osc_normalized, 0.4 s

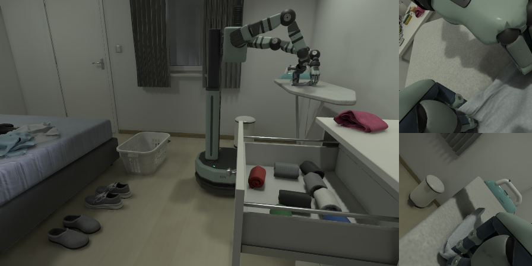R 474 -97 899, 0 17 -99, -1 99 17, 0, tips 13 27 105, 18 38 104, 2 38 105, -11 38 102. L 589 -99 898, 0 17 -99, -2 99 17, 0, tips 11 -39 104, 22 -44 106, 3 -37 104, -10 -38 102. Base. Camera 87 -1791 1066, -16 93 -32, 99 17 0

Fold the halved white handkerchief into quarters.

[0.004, 0.002, -0.004, 0.000, 0.000, 0.000, 0.75, -0.018, -0.191, 0.057, 0.016, 0.186, 0.052, -0.013, 0.157, 0.024, -0.006, 0.116, 0.014, 0.000, 0.000, 0.000, 0.000, 0.000, 0.000, 0.81, -0.021, 0.247, 0.076, 0.021, -0.173, 0.044, -0.012, -0.166, 0.030, -0.007, -0.133, 0.010, 0.000, 0.000, 0.000]
